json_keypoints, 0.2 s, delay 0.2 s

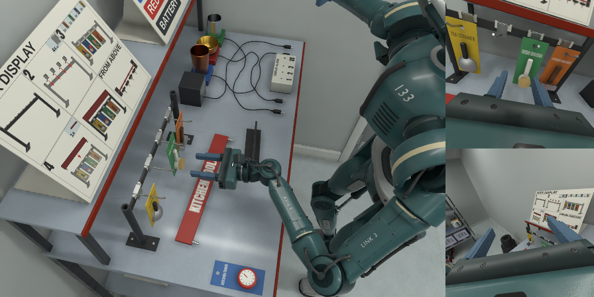R 368 -78 570, 64 76 -7, 77 -64 0, 110. L 571 108 122, 99 -5 -13, -5 -100 1, 50. Base. Camera 419 626 954, 9 -57 -81, -99 -16 0
{"right": {"points": [290.8, -170.0, 578.0, 318.0, -36.5, 570.0, 417.5, -120.1, 569.4]}, "left": {"points": [452.5, 113.5, 137.6, 569.7, 72.9, 122.4, 573.0, 142.7, 122.0]}, "base": [0.0, 0.0, 0.000]}

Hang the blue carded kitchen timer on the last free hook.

{"right": {"points": [290.8, -169.8, 578.0, 318.2, -36.3, 570.0, 417.6, -120.1, 569.4]}, "left": {"points": [422.5, 178.7, 152.8, 529.6, 128.8, 104.1, 534.4, 216.2, 103.8]}}
